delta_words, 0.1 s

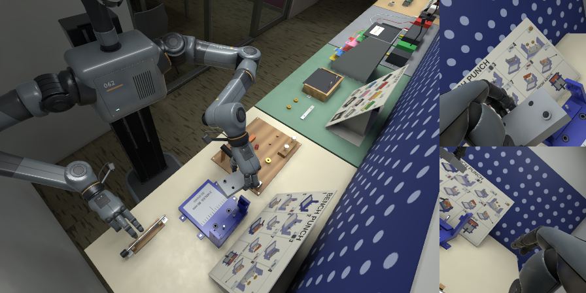R -266 735 224, 37 87 -33, 65 -50 -58, 96, tips 17 -13 122, 29 106 123, 6 107 125, -13 40 67. L 96 648 350, 0 100 0, -57 0 82, 53, tips 17 -11 124, 27 -80 125, 6 -80 124, -13 -42 57. Base. Camera 874, 3 80 59, 100 -4 0

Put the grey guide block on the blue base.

R right 0 tipaway 0t500500500i500500500m500500500r500500500 L left 18 down 31 near 36 ccw 7 close 15t503466492i499518497m500518495r500501500 B500500500
